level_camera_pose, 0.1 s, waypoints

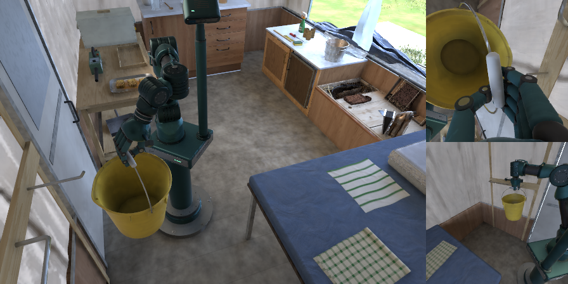R -297 658 660, -46 83 -30, -70 -55 -45, 0, tips 0 -8 143, 35 2 146, 12 3 146, -12 3 146, -35 -1 144. Camera 1862, 0 67 74, 100 0 0
R426664415454583470430445455000t500500500i500500500m500500500r500500500l500500500

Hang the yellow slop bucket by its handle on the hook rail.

R417663416446580472429440463000t500506497i500499499m500497499r500498499l500499499
